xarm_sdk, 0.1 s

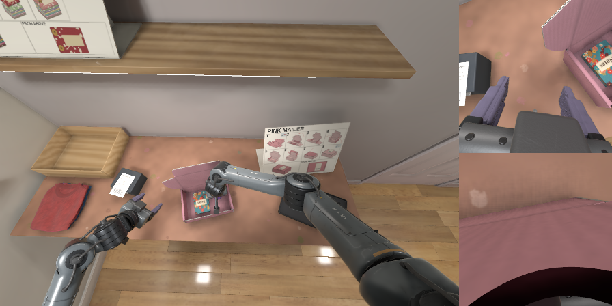R 464 -19 18, 12 -1 -99, -5 -100 0, 62. L 467 263 175, 58 -26 -77, -66 -71 -26, 76. Base. Camera 224 -18 877, 47 -13 -87, -27 -96 0
right.set_servo_cartesian([464.5, -19.5, 18.4, 180.0, -7.0, -2.7])
right.set_gripper_position(559)
left.set_servo_cartesian([467.4, 262.7, 175.0, -161.3, -35.3, -54.1])
left.set_gripper_position(684)
base.move(0.0, 0.0, 0.0)

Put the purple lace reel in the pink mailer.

right.set_servo_cartesian([464.6, -19.4, 18.5, 179.9, -7.1, -2.6])
left.set_servo_cartesian([467.4, 262.6, 175.1, -161.3, -35.3, -54.1])
